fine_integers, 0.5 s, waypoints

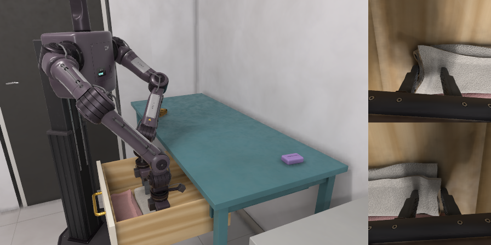R 452 -265 652, -5 7 -100, 57 -81 -8, 40. L 315 -72 652, 5 -6 -100, 57 -82 8, 40. Base. Camera 760 -1075 1383, -23 91 -35, 97 23 -3
45232,-26458,65185,-29192,-9260,354,4037,31521,-7186,65231,29270,9254,386,4037,0,0,0

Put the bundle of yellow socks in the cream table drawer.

45892,-27549,80911,-29192,-9259,354,4038,30784,-6348,83024,29271,9255,382,4037,-8,-17,0
